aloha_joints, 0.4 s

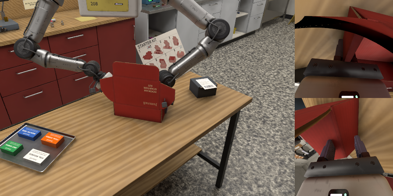R joints 35 29 -99 111 17 -37 110, 254 47 89, 12 68 -72, -13 -71 -69, 55. L joints 33 57 -89 107 41 -58 55, 298 303 30, 0 0 -100, -17 -98 0, 9. Torso joints 529. Base. Camera 1319 316 740, -84 -8 -53, -10 100 0
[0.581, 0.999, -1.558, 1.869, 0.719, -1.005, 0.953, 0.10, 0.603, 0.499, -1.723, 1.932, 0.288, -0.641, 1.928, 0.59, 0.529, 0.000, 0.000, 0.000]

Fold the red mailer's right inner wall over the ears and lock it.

[0.581, 0.996, -1.559, 1.866, 0.722, -1.003, 0.950, 0.00, 0.706, 0.334, -1.785, 1.876, 0.452, -0.968, 1.957, 0.52, 0.529, 0.000, 0.000, 0.000]
